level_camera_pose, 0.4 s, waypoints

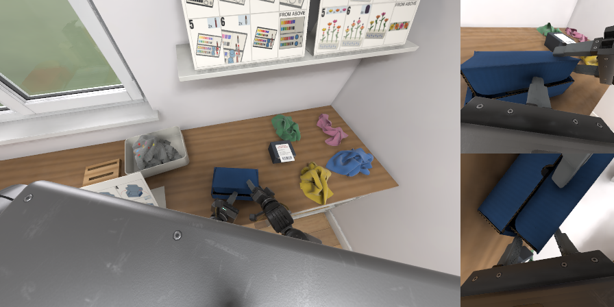R 116 699 258, -29 54 79, -75 -64 16, 63. L 21 712 218, 46 37 81, 87 0 -49, 0. Base. Head 12 58. Camera 808, 0 85 53, 100 0 0
R529675315471554579425436516063 L505678304546537581587500451000 B500500500 E500500

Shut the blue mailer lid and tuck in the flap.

R531675314471555579411454499064 L504680302546537581587500451000 E501499
